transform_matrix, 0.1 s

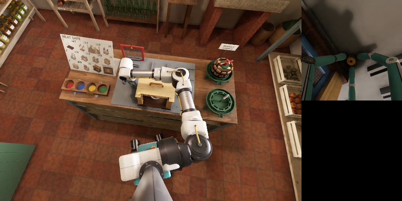R 600 -11 28, -6 -14 -99, 98 16 -8, 31, tips 0 -22 200, 19 11 199, -19 11 199. Base. Camera 55 -16 1074, 35 -7 -93, -21 -98 0
matrix: -0.166 0.985 -0.055 0.600 0.977 0.157 -0.144 -0.011 -0.133 -0.078 -0.988 0.028; gripper: 0.031; thumb: 0.000 -0.022 0.200; index: 0.019 0.011 0.199; middle: -0.019 0.011 0.199
base: 0.000 0.000 0.000

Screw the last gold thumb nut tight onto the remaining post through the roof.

matrix: -0.166 0.985 -0.055 0.599 0.977 0.156 -0.144 -0.011 -0.133 -0.077 -0.988 0.025; thumb: 0.000 -0.022 0.199
